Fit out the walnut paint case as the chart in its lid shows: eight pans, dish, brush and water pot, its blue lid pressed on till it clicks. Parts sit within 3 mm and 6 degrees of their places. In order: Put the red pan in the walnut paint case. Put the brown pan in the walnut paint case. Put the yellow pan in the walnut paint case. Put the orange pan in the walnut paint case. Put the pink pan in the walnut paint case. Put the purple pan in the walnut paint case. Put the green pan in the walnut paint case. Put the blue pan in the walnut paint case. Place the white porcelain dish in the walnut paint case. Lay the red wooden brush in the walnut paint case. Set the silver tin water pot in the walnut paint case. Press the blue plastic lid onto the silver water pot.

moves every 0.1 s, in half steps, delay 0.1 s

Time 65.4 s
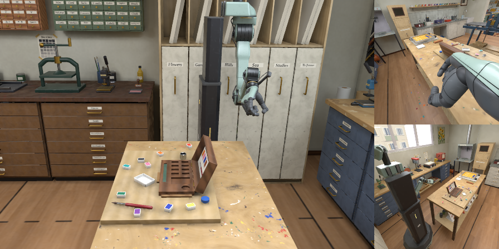C520 R592621611544577453427500431020t522529628i523584630m508552590r487548579e587632730

B472500494
B466500491
B461500492
B457500492
B452501491
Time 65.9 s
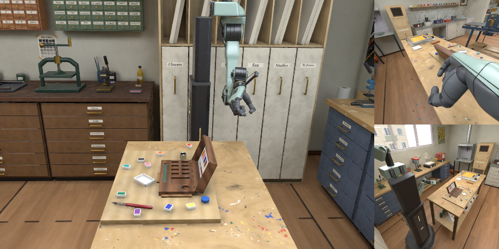C520 R574621610544577454428500431020t522529628i523584630m508552590r487548579e571632729

B448501492
B444501494
B442501494
B440502495
B438502496
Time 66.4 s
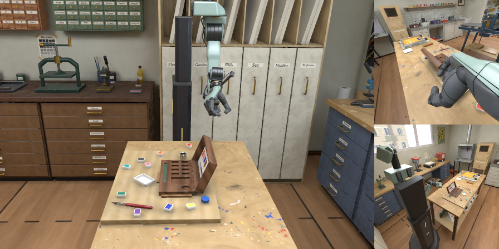C520 R541621608544577453427500432020t522529628i523584630m508552590r487548579e541632727

B436502498
B436502499
B437501501
B438501502
B439501501
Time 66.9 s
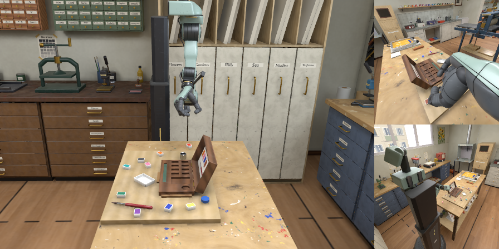C520 R505621606543577453426500432020t522529628i523584630m508552590r487548579e505632725

B441501501
B444501502
B448501502
B451501502
B456501502
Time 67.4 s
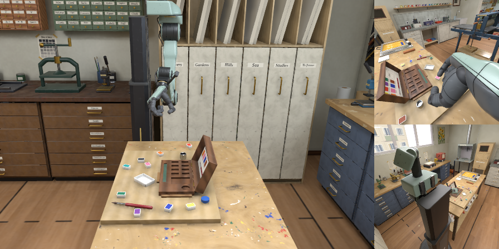C520 R473621605543577453426500433020t522529628i523584630m508552590r487548579e473632723

B461501502
B466501502
B471501502
B477501502
B483501502
